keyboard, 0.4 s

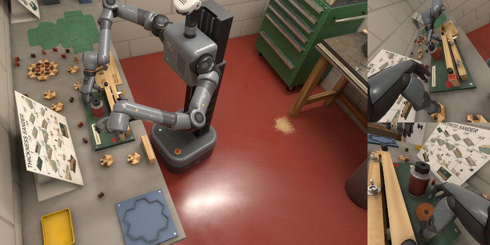R -386 1190 1025, 28 95 -11, -45 3 -89, 38, tips 17 9 115, 27 83 116, 6 44 75, -13 40 67. L -245 1075 732, 0 100 1, 72 1 -69, 76, tips 16 0 124, 28 -92 125, 6 -93 125, -17 -93 121. Base. Camera 1230, 6 80 60, 100 -8 0

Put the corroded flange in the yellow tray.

R> f9 L> x1
